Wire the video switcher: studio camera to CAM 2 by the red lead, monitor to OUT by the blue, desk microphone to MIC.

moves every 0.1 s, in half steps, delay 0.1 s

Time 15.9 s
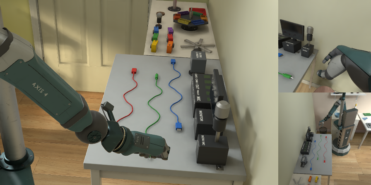C532 R508669440520586546598486483017t515524624i515569625m506544574e413564397

R499500502 B500500566
B500500568
R499500502500500500500 B500500564
R500500500 B500500555
B499500541
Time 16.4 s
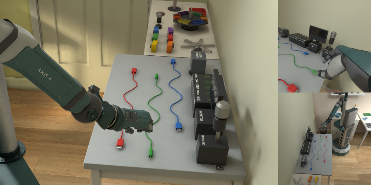C532 R496669467509586550599486506017t515524624i515569625m506544574e414564404

B499500524
R501498498
hold
R501500498
hold
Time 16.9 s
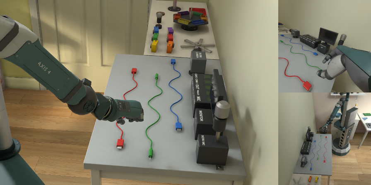C532 R491669476505586550598486514017t515524624i515569625m506544574e414564406

hold
hold
R523506513501504502500
R552512528505508506500
R577520541506510508500
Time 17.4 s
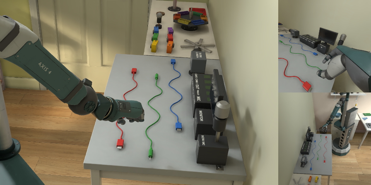C532 R492669477505586550598487513017t515524624i515569625m506544574e415564408

R592522548508512509500
R600522550508514509500
R604524551508514509500
R602524551510514507500
R599522548510514507500
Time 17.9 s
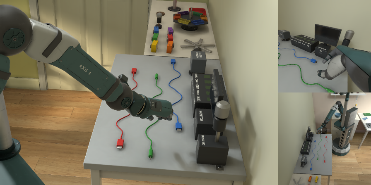C532 R516675490503583555600495502017t515524624i515569625m506544574e433575419

R586518540508510507500
R568514530505508504500
R539508516
R513502504502502501500
hold
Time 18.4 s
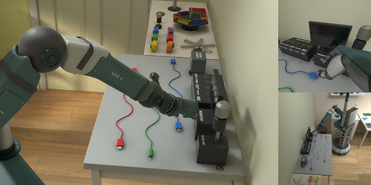C532 R535679500503580559600500494017t515524624i515569625m506544574e445588427

R501498498
R502502501
R499514510500498500500
R496528522500496500500
R492544533498494499500
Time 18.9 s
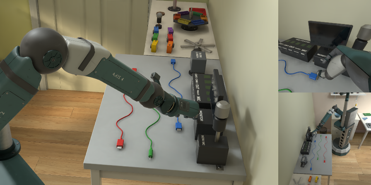C532 R535680501503580560600501494017t515524624i515569625m506544574e446589428

R491552537498492499500
R492554533498494499500
R496550522500496500500
R497542512
R497534503
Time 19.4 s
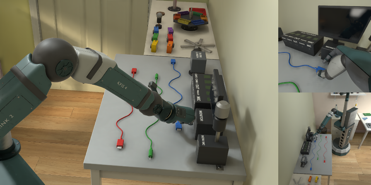C532 R534692509500581559600501498017t515524624i515569625m506544574e450598434

R500518500
hold
hold
Rt499505500i499495500
hold
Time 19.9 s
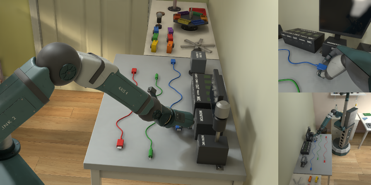C532 R533697510501581559600500499017t516524624i516569625m506544574e451600435

Rt499505500i500495500
Rt499505500i500494500
Ri500494500
R498504499t499504500i500493500
Rt499501500i500496499
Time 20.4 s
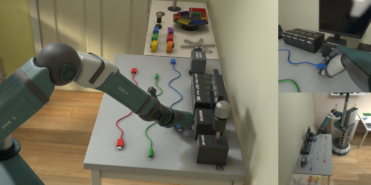C532 R534697509501581559600500499009t516530625i515563626m506544574e451600435

Rt500503499i501495498m500500498
R498504501494494500500m500500497
R498502506483486501500
R499502510471478500500m500500497
R500500513464468496500
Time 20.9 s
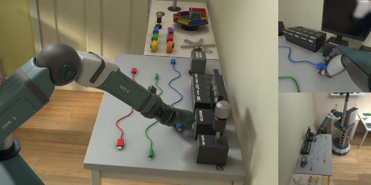C532 R534697510497585552600500505008t516530624i516562626m506544571e451600435

R500500513462462493500
R500500513463460491500
R499502512465458490500
R498502514466456488500
R496502513469454485500
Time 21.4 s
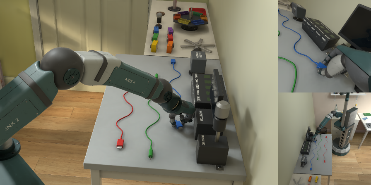C532 R533697512492598520592500539008t517530624i516562625m506544570e452605438

R496502513472454483500
R495502511475454480500
R495502511475454478500
R495502511478454477500
R493504510478454475500
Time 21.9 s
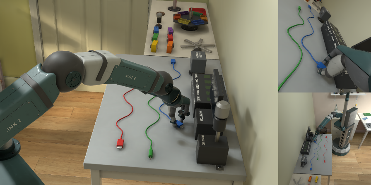C532 R533697514506600494568500573008t516529624i516562625m506544570e452608441

R493504510481454474500
R491506510482456470500
R491506508485458466500
R492506506485458464500
R492508506488460461500
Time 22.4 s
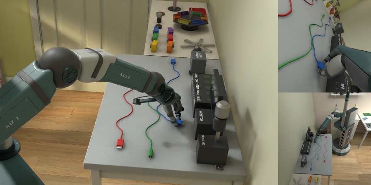C532 R532697517537592487534500594009t516529624i516562625m506544570e449606442

R490508505491464458500
R491508504494466457500
R491508504495470455500
R491508502496474455500
R494508500499480460500
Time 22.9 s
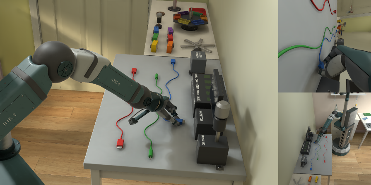C532 R531697518571570497504500600009t515529624i516562625m506544570e446603442

R496506501500488473500
R498504501
R499504502
hold
R500502500500500500500
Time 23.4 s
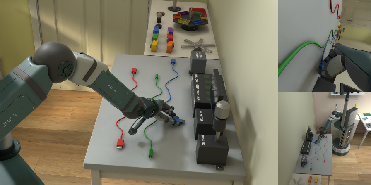C532 R531698519582558503496500600009t515529625i516561625m506544570e446604443

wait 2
Rt502509498i501494499
Rt503516495i502488496m500500498
Rt503520493i502483494m500500497
R499500498m500500497
R499480496t503519494i503483494m500500497
R500458487499502502500t502516495i502485495m500500497
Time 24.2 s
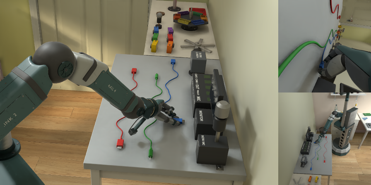C532 R531698518582558503496500600006t516531624i515561625m506544567e446604443

R500452465500506506500t501510497i501491497m500500497
R502464444500510508500t501508498i501493498
R509480446500510508500i501492498m500501498
R516490461500510506500
R519496476
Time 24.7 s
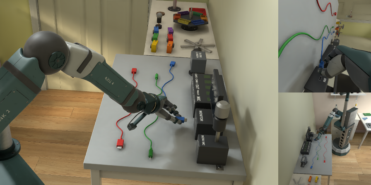C532 R532689509579561498502500600007t516531624i515562626m507544564e444594437

R520498487499504502500
R514498496
hold
hold
hold
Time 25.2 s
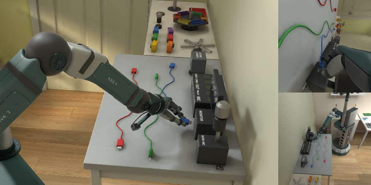C532 R535689506577563495506500600008t516530624i515562626m507545563e445594436

hold
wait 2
R502500501
R506500500
R512500501500502500500
R515500500
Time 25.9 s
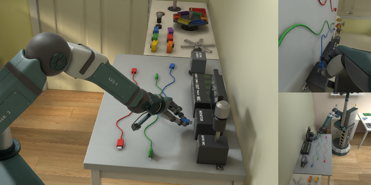C532 R536689506578563495506500600008t516530624i515562626m507545563e445595436

R513500500
R511498499
R509498498
R509500498
hold
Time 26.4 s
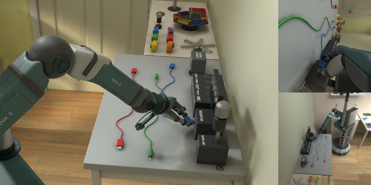C532 R539689506577563494507501600008t516531624i515562626m507545563e447596436

Rt499510498i502489497
Rt499512497i502487496
Rt499513496i503485495
R504500499500500500500t499516495i503482494
Rt499517494i503481493
R507500498
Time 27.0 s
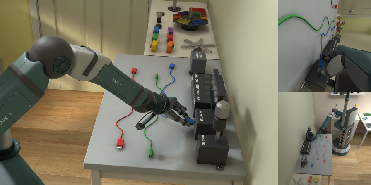C532 R539689506577563494507501600007t517532624i516562626m507545563e447597436

hold
hold
R507502492502502501500t499519494i504477491
R508502486t499523491i505472488
R513502485500502500500t499523491
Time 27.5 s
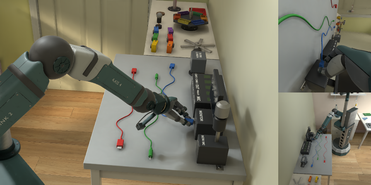C532 R540689506577563494507501600006t518533624i515563626m507545563e447597436

R517502486
R518502487500502500500
R523502486500504500500t501522491i504470487
R525502484
R528504483
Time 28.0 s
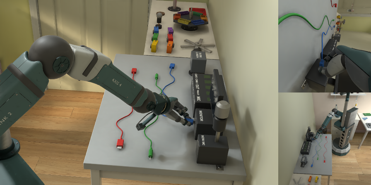C532 R540688505577563494508500600004t518536623i516565626m506545563e447597436

R528504481
R527504479501504498500
R525504480t496514495
hold
R518504487500502500500
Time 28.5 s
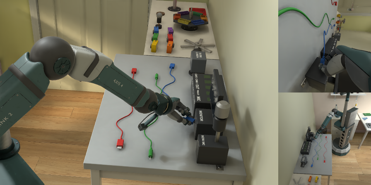C532 R542688504578563493509500600000t523544620i515571627m507545563e448597435

R515504490
R510504495
R507504498500500500500
hold
hold
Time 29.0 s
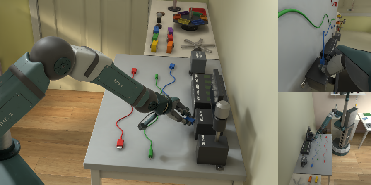C532 R541688505577563493508501600000t522542621i514570627m507545563e448597436

R497504495t496513495i506465488
R487504496502498499500t496511496i506467489
R486504498t496510496i505469490
R492502500t499513495i505474491
Rt501515494i504479493
